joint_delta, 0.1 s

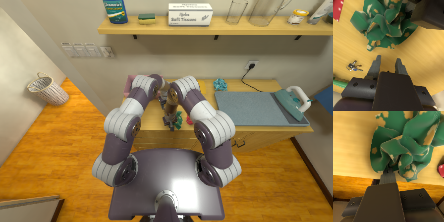R joints -28 39 33 95 -7 13 17, 380 -25 894, 2 -2 -100, 32 -95 3, 2. L joints -22 50 22 66 0 41 -132, 519 9 948, 0 0 -100, -45 89 0, 42. Torso joints 811. Base. Head 0 57. Camera 13 0 1673, 54 0 -84, 0 -100 0

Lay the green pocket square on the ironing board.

R498491501517529493474498 L497506503498500493503504 B500500500
